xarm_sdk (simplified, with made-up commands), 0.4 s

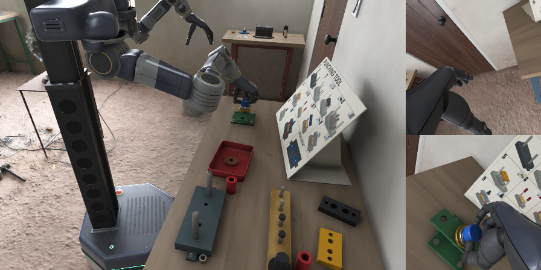R 565 -41 891, 0 0 -100, 98 -18 0, 16, tips 18 25 107, 20 68 108, 7 44 63, -10 42 56, -22 41 52. L 425 337 1053, 0 0 -100, -100 0 0, 96, tips 15 12 123, 21 -106 124, 4 -106 125, -13 -107 122, -28 -104 102. Base. Camera 227 -1031 1425, 13 82 -55, 99 -15 0
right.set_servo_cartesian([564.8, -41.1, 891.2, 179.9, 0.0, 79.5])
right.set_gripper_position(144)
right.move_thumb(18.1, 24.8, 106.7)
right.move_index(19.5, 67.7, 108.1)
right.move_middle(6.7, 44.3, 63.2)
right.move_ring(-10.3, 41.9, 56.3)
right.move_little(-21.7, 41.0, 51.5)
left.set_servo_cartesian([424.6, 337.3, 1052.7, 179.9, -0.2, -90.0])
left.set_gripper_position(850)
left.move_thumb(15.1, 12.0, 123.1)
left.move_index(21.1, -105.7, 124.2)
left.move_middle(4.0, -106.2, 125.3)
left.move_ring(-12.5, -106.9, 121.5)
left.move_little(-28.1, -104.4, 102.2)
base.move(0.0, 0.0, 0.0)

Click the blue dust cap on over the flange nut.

right.set_servo_cartesian([564.0, -41.7, 873.3, 180.2, 0.1, 79.4])
right.set_gripper_position(13)
right.move_thumb(19.9, 47.4, 95.8)
right.move_index(21.5, 45.6, 95.9)
right.move_middle(6.7, 44.3, 63.1)
right.move_ring(-10.5, 42.1, 55.8)
right.move_little(-21.0, 40.2, 52.4)
left.set_servo_cartesian([424.8, 337.2, 1052.4, 179.8, -0.1, -90.0])
base.move(0.1, 0.1, 0.0)
